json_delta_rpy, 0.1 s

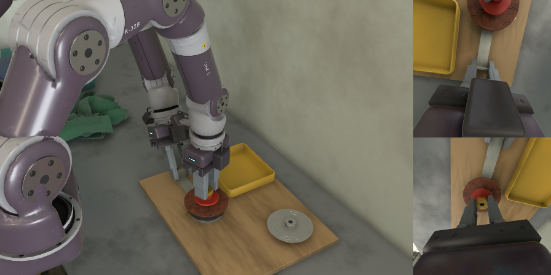R 423 -45 80, 0 0 -100, 92 40 0, 27. L 426 76 35, -2 -47 -88, -100 2 1, 26. Base. Camera 17 -720 786, 42 69 -59, 86 -51 1

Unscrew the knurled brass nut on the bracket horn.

{"right": {"position": {"x": 0.1, "y": 0.0, "z": 0.0}, "rotation": {"roll": -0.1, "pitch": 0.5, "yaw": 12.2}, "grip": 0.00}, "left": {"grip": 0.00}}
